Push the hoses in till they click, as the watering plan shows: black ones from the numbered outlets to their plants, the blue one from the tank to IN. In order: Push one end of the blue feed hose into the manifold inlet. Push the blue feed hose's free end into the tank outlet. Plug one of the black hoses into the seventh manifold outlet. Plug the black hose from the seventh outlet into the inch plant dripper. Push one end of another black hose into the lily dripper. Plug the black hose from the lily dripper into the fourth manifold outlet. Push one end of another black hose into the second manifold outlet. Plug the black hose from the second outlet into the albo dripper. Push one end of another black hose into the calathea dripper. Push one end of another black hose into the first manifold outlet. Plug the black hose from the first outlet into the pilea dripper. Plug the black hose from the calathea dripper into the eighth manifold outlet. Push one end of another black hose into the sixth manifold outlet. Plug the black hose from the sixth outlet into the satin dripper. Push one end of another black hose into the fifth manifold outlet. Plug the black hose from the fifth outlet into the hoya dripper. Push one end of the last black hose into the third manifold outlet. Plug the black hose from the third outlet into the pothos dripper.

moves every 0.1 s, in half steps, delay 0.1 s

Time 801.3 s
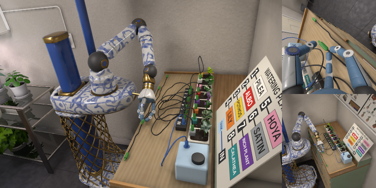C530 R490650448478567429519575564027t500456647i510505647m491505647e493562560

Rt500504502i498499499
Rt500505502
Rt500505502
Rt500506501
Rt500508500
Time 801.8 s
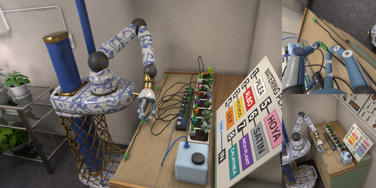C530 R490650448478567429519575564021t500464650i508505647m491504647e493562560

Rt500510499
Rt500510499
Rt500510499
Rt500509498
Rt500509497i497499499m503499499
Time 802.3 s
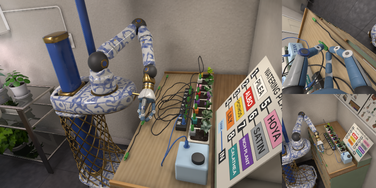C530 R490650448478567429519575564012t500477650i508505647m491504647e493562560

R500490500t500512497i494497499m506497499
R500476500t500509498
R500464500503500500500i494497499m507497499e484478506
R498456501506500498500t500505500i492496498m508497498e479464499
R498462501512500495500t500505500i496499498m504499498e480444483
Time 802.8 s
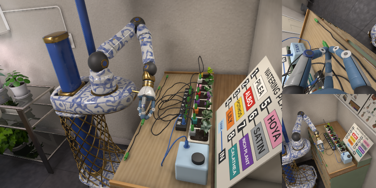C530 R490646449479567429519574565002t500490647i508503649m491503649e491559561

R498472501519502495500t500505500e484428462
R498478501523502494500t500506499e482418447
R500478503526500494500t500506499
R500478503526500494500t500503498i492495496m508496496
R500480503523500494500t500511493i481489488m519490488
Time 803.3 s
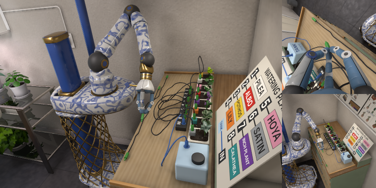C530 R490638450483580443523560577000t500495647i508505649m491505649e485540550

R500484503520500493500t500518488i472483480m528484480
R500486503517500496500t500523485i469482475m531483475
R501490502510500497500
hold
R500500500
